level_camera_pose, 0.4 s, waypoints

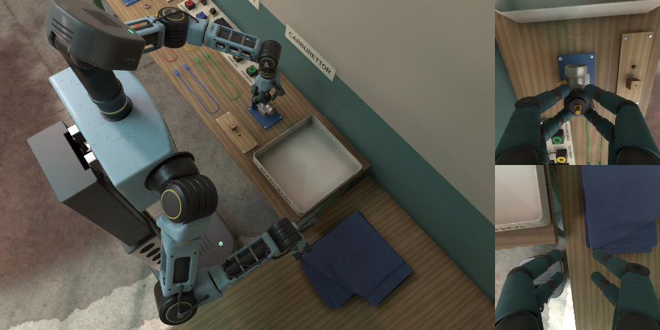R 147 1102 233, 25 96 15, 51 0 -86, 40, tips 19 -28 131, 19 28 131, -19 28 131, -19 -28 131. L 68 1092 758, 0 100 -1, -84 -1 -53, 16, tips 19 16 130, 19 -16 130, -19 -15 130, -19 16 130. Base. Camera 2074, 0 91 40, 100 0 0
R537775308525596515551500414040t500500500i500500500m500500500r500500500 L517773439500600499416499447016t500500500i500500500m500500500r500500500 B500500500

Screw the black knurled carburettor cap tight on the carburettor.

R537775308525596515552499414041i500501500 L517772439500600499416499446017t500501500i500499500m500499500r500501500
